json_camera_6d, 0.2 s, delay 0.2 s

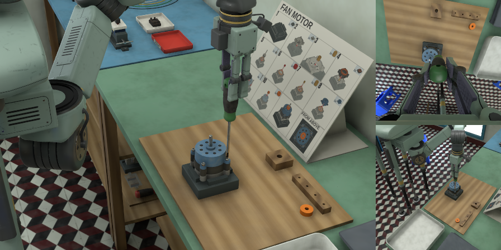R 93 -81 1180, 0 84 55, 50 47 -72, 31. Base. Camera 864, 0 -83 -55
{"arm": {"position": [0.093, -0.081, 1.180], "rotation": [0.865, -0.274, 0.421, 0.502, 0.474, -0.723], "gripper": 0.031}, "base": [0.000, 0.000, 0.000]}

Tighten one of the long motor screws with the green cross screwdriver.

{"arm": {"position": [0.091, -0.082, 1.180], "rotation": [0.137, -0.542, 0.829, 0.991, 0.079, -0.112], "gripper": 0.022}, "base": [0.000, 0.000, 0.000]}
